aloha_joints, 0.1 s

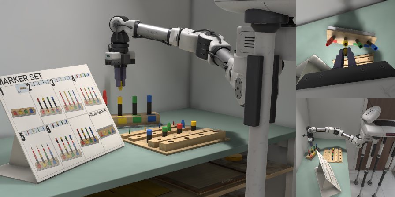R joints 31 105 -87 60 -78 101 -150, 874 -2 169, -2 1 -100, -1 -100 -1, 12. Torso joints 565. Base. Camera -597 1136 429, 74 -65 -17, -66 -75 1
[0.546, 1.833, -1.511, 1.041, -1.354, 1.763, -2.612, 0.11, 0.565, 0.000, 0.000, 0.000]

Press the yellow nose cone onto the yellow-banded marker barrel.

[0.540, 1.814, -1.525, 1.031, -1.370, 1.742, -2.621, 0.00, 0.565, 0.000, 0.000, 0.000]
